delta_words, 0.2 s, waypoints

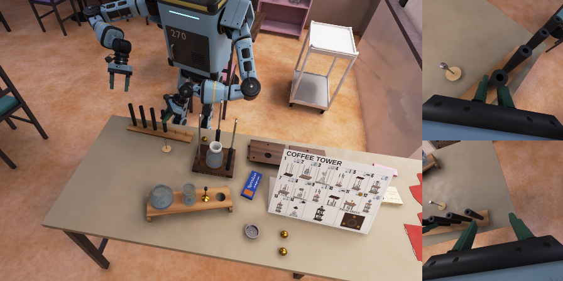R -443 777 1048, -11 82 -56, -98 0 20, 70. L -208 887 940, -61 76 -24, -37 0 93, 20. Base. Camera 993, 4 74 67, 100 -5 0

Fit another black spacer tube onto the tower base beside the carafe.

R right 0 tipaway 0 L up 5 tipaway 0 close 10 B500500500
